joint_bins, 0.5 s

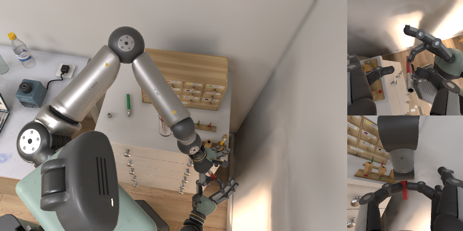R joints 12 54 -90 126 71 -1 81, 442 -148 91, 95 30 8, 22 -84 50, 5, tips 0 -13 129, 23 77 145, 0 9 130, -23 77 145. L joints 116 6 -119 117 -34 -10 -146, 441 -133 122, 22 -46 -86, -95 -30 -9, 43, tips 0 31 129, 23 -101 131, 0 -29 131, -23 -101 131. Torso joints 711. Base. Camera 86 -195 1125, 37 30 -88, 70 -71 5

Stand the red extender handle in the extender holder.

128 128 128 128 128 128 128 0 128 128 128 128 128 128 128 128 128 128 128 128 128 128 129 132 127 125 131 65 128 124 128 128 129 129 128 132 128 128 129 129 128 128 128 128
